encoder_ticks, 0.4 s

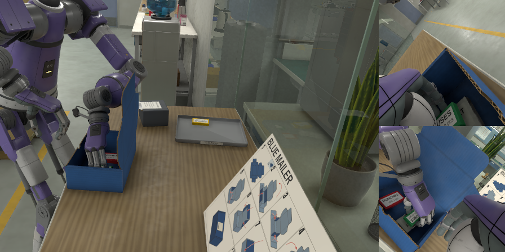R joints 54 107 -47 127 106 -33 -20, 369 -328 194, 0 0 -100, 79 62 1, 35, tips 15 22 124, 21 72 126, 4 71 125, -13 72 122. L joints 75 2 -83 89 25 -59 20, 437 -203 37, 24 5 -97, -42 91 -6, 34, tips 14 -19 124, 21 -69 125, 4 -69 125, -12 -63 122. Torso joints 453. Base. Camera 1042 -942 636, -35 83 -42, 90 42 8
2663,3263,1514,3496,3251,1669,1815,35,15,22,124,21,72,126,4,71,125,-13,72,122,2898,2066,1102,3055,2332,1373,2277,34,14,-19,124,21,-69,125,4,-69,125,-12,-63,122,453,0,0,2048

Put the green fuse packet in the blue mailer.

2664,3263,1514,3496,3251,1669,1815,35,15,21,124,21,72,126,4,71,125,-13,73,122,2891,2068,1100,3050,2326,1383,2276,41,14,-16,125,21,-72,125,4,-73,125,-12,-66,122,453,0,0,2048
